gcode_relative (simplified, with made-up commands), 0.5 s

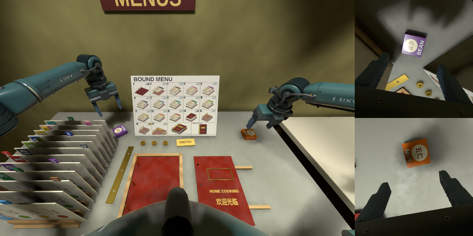R 515 -358 170, 21 0 -98, 2 -100 0, 80. L 591 313 200, -2 -2 -100, 63 -78 0, 79. Base. Head 0 42. Camera 113 0 578, 74 0 -67, 0 -100 0

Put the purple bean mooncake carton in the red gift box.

T1 G91 G1 X16.5 Y-19.2 Z-27.8 A0.0 B-0.3 C0.5 S79.6
T2 G91 G1 X4.8 Y2.5 Z-46.5 A0.0 B0.3 C0.3 S78.6
